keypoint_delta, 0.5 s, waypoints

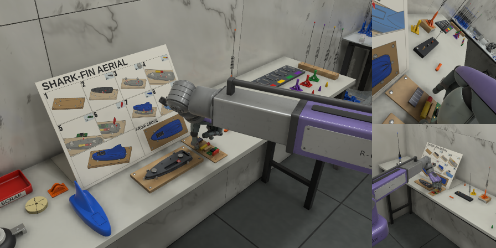R 58 598 835, 0 100 0, 69 0 72, 31, tips 15 13 122, 15 82 123, 7 37 86, -8 31 78, -18 32 70. Base. Camera 629, 0 54 84, 100 0 0

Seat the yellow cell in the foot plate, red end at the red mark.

R500513500497500496503500503t500500500i499500500m500500500r500500499l501501500 B500500500
